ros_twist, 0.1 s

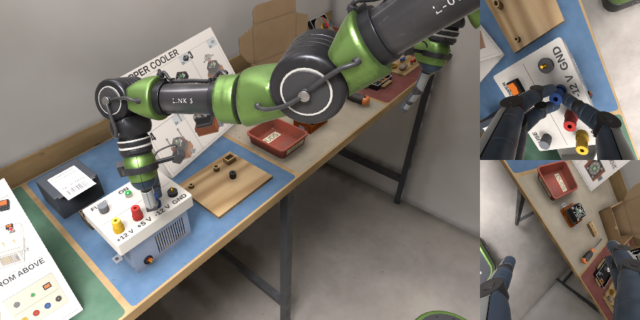R 492 -78 217, 57 14 -81, 80 -30 51, 126, tips 0 -75 146, 12 74 147, -12 74 147. L 574 578 141, 21 -9 -97, -91 36 -22, 3, tips 0 10 144, 12 -14 147, -12 -6 144. Base. Camera -29 727 703, 66 -41 -63, -57 -82 -7

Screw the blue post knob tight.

right_twist: {linear: {x: 0.000, y: 0.000, z: 0.000}, angular: {x: 0.00, y: 0.00, z: 0.00}}
right_gripper: {position: 0.126}
right_thumb: {thumb_x: 0.000, thumb_y: 0.000, thumb_z: 0.000}
right_index: {index_x: 0.000, index_y: 0.000, index_z: 0.000}
right_middle: {middle_x: 0.000, middle_y: 0.000, middle_z: 0.000}
left_twist: {linear: {x: 0.004, y: 0.001, z: 0.000}, angular: {x: 0.00, y: -0.01, z: -0.60}}
left_gripper: {position: 0.000}
left_thumb: {thumb_x: 0.000, thumb_y: 0.000, thumb_z: 0.000}
left_index: {index_x: 0.000, index_y: 0.000, index_z: 0.000}
left_middle: {middle_x: 0.000, middle_y: 0.000, middle_z: 0.000}
cmd_vel: {linear: {x: 0.000, y: 0.000}, angular: {z: 0.00}}
